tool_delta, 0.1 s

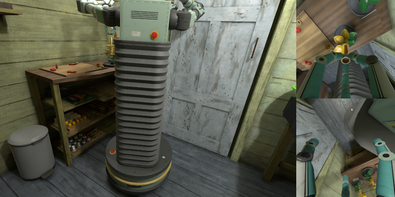R 136 -54 1229, 0 100 0, -100 0 8, 142, tips 0 -82 147, 71 41 147, -71 41 147. L -348 13 1549, 1 100 -1, 56 0 83, 20, tips 0 17 146, 14 -8 146, -18 -10 146. Base. Camera 1117, 2 39 92, 100 -6 0

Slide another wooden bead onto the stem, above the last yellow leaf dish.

R500500500i500500500 L500500527500500500485t500493497i490504495m510506495 B500500500
